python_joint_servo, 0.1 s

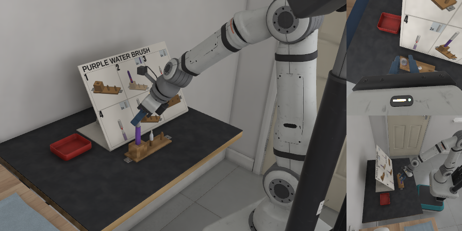R joints -16 6 126 38 19 126, 528 182 136, 46 34 -82, 60 -80 1, 23. Torso joints 424. Camera -350 674 709, 71 -51 -48, -56 -83 5
arm.servo_j([-0.283, 0.105, 2.197, 0.665, 0.323, 2.203])
arm.gripper.move(0.023)
torso.move(0.424)

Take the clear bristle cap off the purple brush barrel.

arm.gripper.move(0.020)
